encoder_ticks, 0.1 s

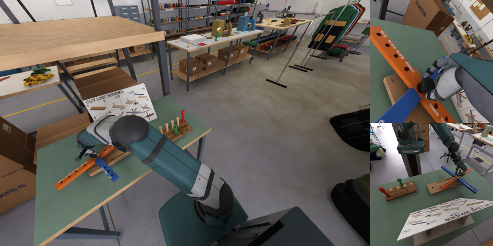R joints -42 46 80 17 0, 567 470 107, 0 0 -100, 75 66 0, 12, tips 1 26 124, 28 62 125, 7 45 69. Torso joints 651. Base. Head -25 47. Camera 12 139 753, 62 -29 -73, -43 -90 0
1574,2570,2962,2240,2048,12,1,26,124,28,62,125,7,45,69,651,0,0,2048,1758,2579

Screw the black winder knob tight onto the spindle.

1574,2570,2962,2240,2048,0,14,35,122,20,55,122,7,45,69,651,0,0,2048,1760,2580
